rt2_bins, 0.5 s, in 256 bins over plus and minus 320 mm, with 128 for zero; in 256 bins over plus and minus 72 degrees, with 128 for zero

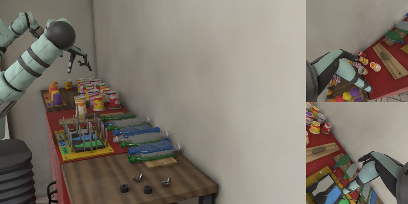R 432 -50 300, 0 0 -100, 100 0 0, 61, tips 13 -11 103, 13 89 104, 5 36 62. L 397 250 341, 0 0 -100, -100 0 0, 81, tips 13 10 103, 18 -89 104, 3 -90 105. Base. Camera -54 -1397 506, 52 82 -25, 84 -54 -2

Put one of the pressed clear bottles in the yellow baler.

0 161 89 104 129 142 55 63 128 128 128 128 128 128 128 128 128 128 128 128 128 128 128 0 128 128 128 128 128 128 128 128 128 128 128 128
